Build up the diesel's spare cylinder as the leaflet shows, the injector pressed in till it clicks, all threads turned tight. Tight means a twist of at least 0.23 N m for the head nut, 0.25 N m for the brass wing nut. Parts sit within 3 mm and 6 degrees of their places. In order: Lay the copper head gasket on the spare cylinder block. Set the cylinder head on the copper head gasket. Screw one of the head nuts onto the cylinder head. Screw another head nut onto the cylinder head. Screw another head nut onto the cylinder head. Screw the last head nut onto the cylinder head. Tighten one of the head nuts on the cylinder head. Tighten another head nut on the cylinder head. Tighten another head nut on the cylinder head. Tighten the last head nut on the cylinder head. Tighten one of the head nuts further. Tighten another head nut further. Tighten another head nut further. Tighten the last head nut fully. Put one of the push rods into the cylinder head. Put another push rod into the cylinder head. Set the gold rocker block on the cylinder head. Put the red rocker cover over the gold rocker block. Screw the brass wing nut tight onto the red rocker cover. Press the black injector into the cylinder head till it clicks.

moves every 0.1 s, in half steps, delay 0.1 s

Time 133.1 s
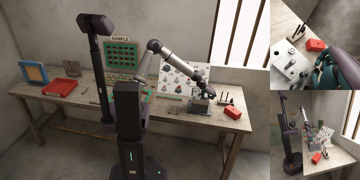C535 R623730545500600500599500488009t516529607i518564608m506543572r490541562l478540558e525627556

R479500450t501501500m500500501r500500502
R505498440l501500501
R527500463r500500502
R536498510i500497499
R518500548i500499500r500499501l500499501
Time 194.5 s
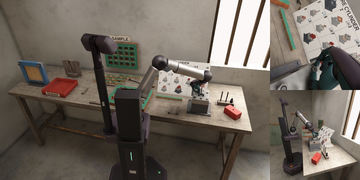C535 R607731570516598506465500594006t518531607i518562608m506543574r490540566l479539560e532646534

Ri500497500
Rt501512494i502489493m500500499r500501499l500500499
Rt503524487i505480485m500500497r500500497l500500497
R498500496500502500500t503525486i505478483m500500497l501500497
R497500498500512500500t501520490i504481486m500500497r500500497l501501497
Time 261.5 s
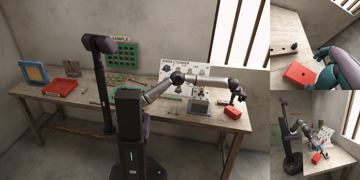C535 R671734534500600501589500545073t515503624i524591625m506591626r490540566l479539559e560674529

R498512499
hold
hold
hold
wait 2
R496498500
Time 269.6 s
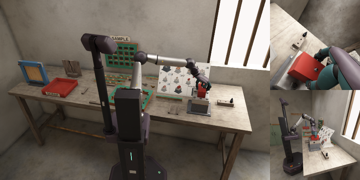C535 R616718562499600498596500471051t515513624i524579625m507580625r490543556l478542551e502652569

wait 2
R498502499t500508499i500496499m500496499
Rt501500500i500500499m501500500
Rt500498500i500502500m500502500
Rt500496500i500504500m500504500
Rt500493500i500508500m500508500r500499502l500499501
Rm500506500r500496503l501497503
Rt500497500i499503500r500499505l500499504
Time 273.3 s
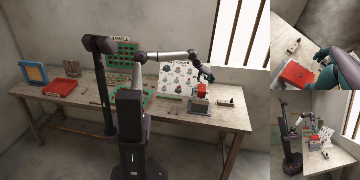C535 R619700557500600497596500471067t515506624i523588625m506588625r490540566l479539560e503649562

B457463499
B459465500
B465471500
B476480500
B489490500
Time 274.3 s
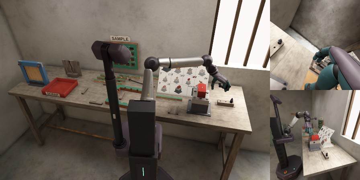C535 R635700533499600498596500471067t515506624i523588625m506588625r490540566l479539560e520649537

hold
hold
R481500512500486500500t500503500i500496500m500497500
R460500528500472500500t500512500i500487500m500488500
R433504551500454500500m500488500
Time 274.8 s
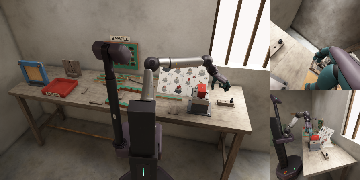C535 R634700534499600498597500474063t515507624i523585625m506586625r490540566l479539560e519649537

R412506566500444500500t500511500i500488500m500488500
R399512580500440500500t500510500i500495500m500490500
R395516582502442501500i500495500m500495500
R394522584502448501500t500503500i500497500m500497500
R395524582502454501500t500503499m500498500
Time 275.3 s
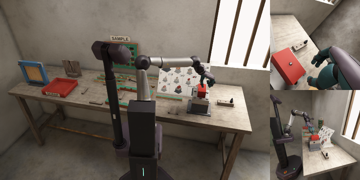C535 R615702549500600497599500514031t515524625i523570625m506570625r490540566l479539560e504639523

R395526582500458500500t501514497i500493499m500492498r500500498l500501498e453484451
R398528581502462501500t500506499i500497500m500498500r499500500l500500499e458490461
R398530581502466501500t500497501i500501500m500502501r500500501l500500501e465492470
R398530581502466501500m500504501e472494472
R398532581502466501500
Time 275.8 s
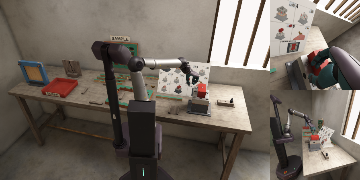C535 R593709567501600498590500543024t515528624i523567625m506568625r490540566l478539559e494635513

R399532580502464501500
R399534580502462501500
R399534580502462501500
R399536580502460501500
R399538580502458501500
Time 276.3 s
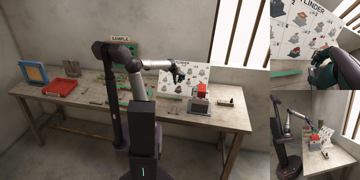C535 R571716585501600499576500566028t515525625i523568625m506569625r490540566l478539560e491634508

R400538578502456501500
R402540579502456501500
R402540579501454503500
R402542579501454503500
R401542576502452501500
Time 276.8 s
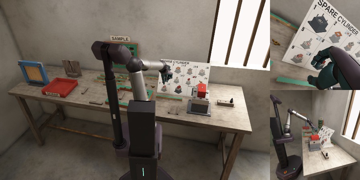C535 R549725602501600499550500586028t515525625i523568625m506569625r490540566l478539560e492635511

R401542576502452501500
R401544576502452501500e513518549
R405546581502454501500
R417552585502466501500
R436560592502480501500
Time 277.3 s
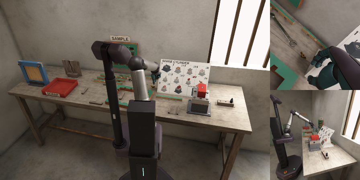C535 R528734620501600500518500598028t515525625i523568625m506569625r490540566l478539560e495638520

R467568594501504503500
R497572591502524501500
R516560575502534501500
R522542553503534499500
R519522527
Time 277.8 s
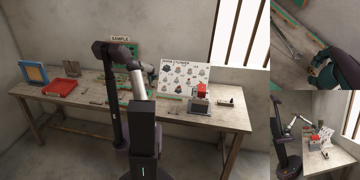C535 R524748639500600499525501597028t515525625i523568625m506569625r490540566l478539560e490651539

R511508509500512500500
R504500500500504500500
hold
hold
hold
hold
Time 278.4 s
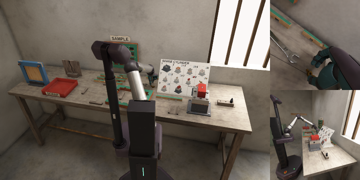C535 R525750641500600500533500595028t515525625i523568625m506569625r490540566l478539560e486656544

hold
R504500498
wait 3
R508512498500498500500
R515528498
R518544497502496501500
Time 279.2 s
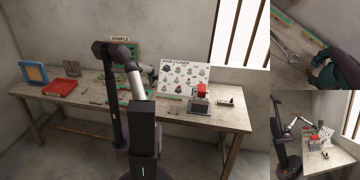C535 R526752641500600500532500595028t515525625i523568625m506569625r490540566l478539560e487656544

R515548498
R511542497
R505530499
R501516498
hold
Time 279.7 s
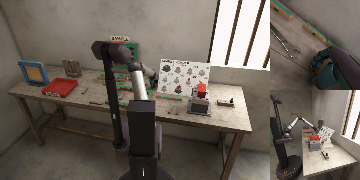C535 R528760641500600500531500595028t515525625i523568625m506569625r490540566l478539560e492658547

hold
hold
Rt500506500i500496500m500495500
hold
Ri500496500m500495500
Rt500506499i500496500m500495500
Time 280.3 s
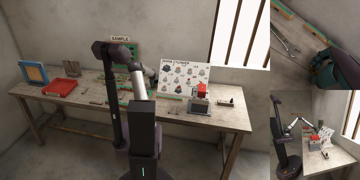C535 R528760641500600500531500595022t515528625i523565625m506564625r490540566l478539560e492659547

Rt500506499i500496500m500495500
Rt500506500i500496500m500495500
Ri500496500m500495500
Rt500501500i500496500m500499500
Ri500495500m500500499
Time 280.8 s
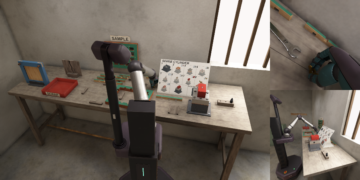C535 R528760641500600500531500595013t515531625i523559625m506558626r490540566l478539560e492659547

Ri500495500
R502504497t500504499i500500499m500499500
Rt501509498i500499499m500497499r500500499l501500499
Rt501513497i499497499m500495499r500500497l501500497
Rt501512497i499496499
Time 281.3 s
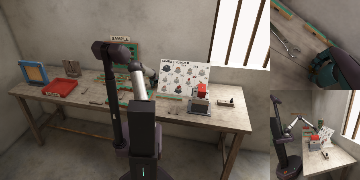C535 R528760641500600500531500595011t515531625i524557625m506558625r490540566l479539559e492659547

Rm499496498r500500497l501500497
Ri499495498r500500497l501500497
R501498498r500500497
R501490498r500500497l500500498
R495480497
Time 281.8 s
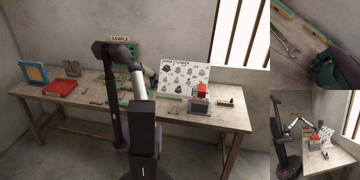C535 R528760641500600500531500595010t515532625i524557625m506557625r491540561l480539555e492659547

R484468493t500509498i499496499r500501497l500500498
R467452481500500500500t500507498i499497499m501497499l500501498
R452434467r499501499l500501499e444470453
R456416448500504500500m500497499r499502500l500501500e442458433
R477408428500508500500
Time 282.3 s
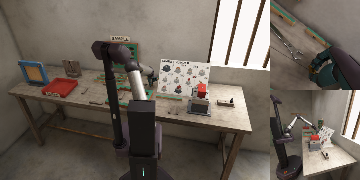C535 R522752638500600500531500595010t515532625i523557625m507558625r490541558l479540552e487655542

R509408415500512500500t501508498i500496499
R536414408500514500500t501509498i499495498m500496498
R554420406498518499500t501510497m500495498r500501499l500501499
R567424407497520501500r500501498
R577428411497522501500l500501499
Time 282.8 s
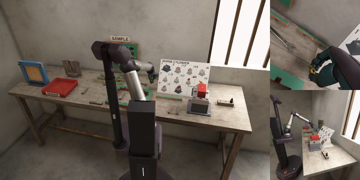C535 R526733620500600501540499592010t515533625i523557625m506558625r490543557l478541552e482643524

R585432416499524502500
R592438420500528500500
R599442424500532500500e503486464
R603446429498534499500
R606448431498536499500
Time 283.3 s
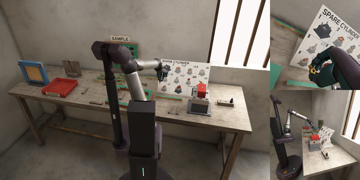C535 R545719603500600501557500582010t515533624i523557625m506558625r490543556l478542551e484637511

R606448431498536499500
R608448432500536500500t501508498
R608448432500536500500t501507498m500496498
R610450433500536500500i500496499r500500501
R610452433500536500500r500499501l501499501
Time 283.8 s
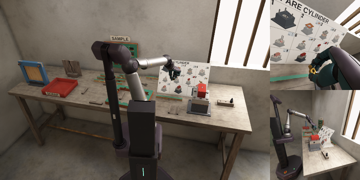C535 R568708588500600500577500564010t515532624i523557625m506558625r490543556l478542551e486636509

R612458434500534500500m500497499r500499501
R613466432498534499500e527510541
R616474434498532499500e533512550
R618482435498532499500e542516555
R619492436500530500500e555518556
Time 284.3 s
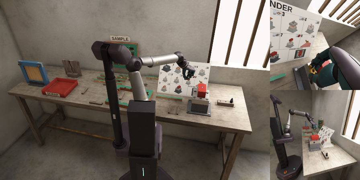C535 R592701575500600500591500543010t515532624i524557625m507558625r490542558l479541552e491637516

R617504440501530498500
R611520443501528498500
R588534454501522498500
R555546470
R525542485500506500500
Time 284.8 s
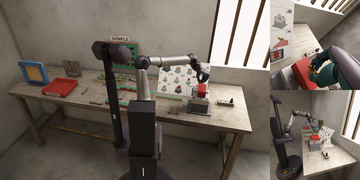C535 R615704563500600500597500524010t515532624i524557625m507558625r490542558l479541552e504641527

hold
hold
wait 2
R499500497
hold
R498504499
